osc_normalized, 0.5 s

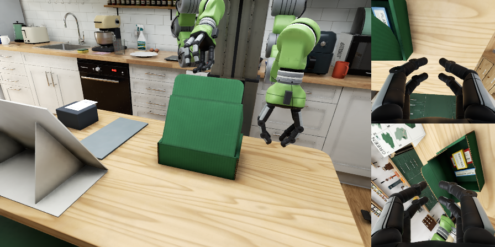R 445 -53 1157, 75 3 -66, -61 43 -67, 22, tips 18 -19 147, 18 19 147, -18 19 147, -18 -19 147. L 576 217 1011, 14 -1 -99, -5 100 -2, 22, tips 18 19 146, 18 -19 147, -18 -18 146, -18 20 146. Base. Camera 1168 159 1309, -85 -29 -44, -33 94 3

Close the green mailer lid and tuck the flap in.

[0.178, 0.222, 0.073, -0.491, -0.028, 0.421, 0.65, 0.000, 0.000, 0.000, 0.000, 0.000, 0.000, 0.000, 0.000, 0.000, 0.000, 0.000, 0.000, 0.397, -0.319, -0.414, -0.275, 0.308, -0.007, 0.65, 0.000, 0.000, 0.000, 0.000, 0.000, 0.000, 0.000, 0.000, 0.000, 0.000, 0.000, 0.000, 0.000, 0.000, 0.000]
